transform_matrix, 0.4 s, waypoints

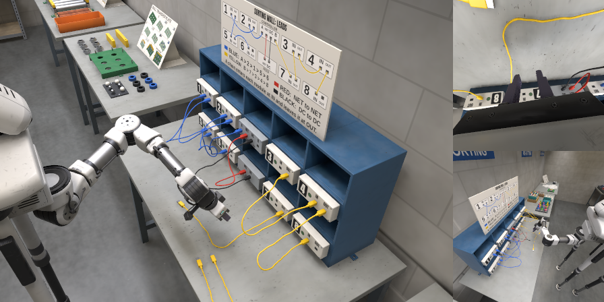R 745 -140 124, 49 9 -87, -19 98 0, 32. Base. Camera 279 -976 1173, 39 68 -62, 87 -50 0
matrix: -0.851 -0.187 0.491 0.745 -0.165 0.982 0.089 -0.140 -0.499 -0.005 -0.867 0.124; gripper: 0.032
base: 0.000 0.000 0.000

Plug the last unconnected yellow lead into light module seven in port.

matrix: -0.689 -0.611 0.389 0.685 -0.531 0.791 0.303 -0.172 -0.493 0.002 -0.870 0.115
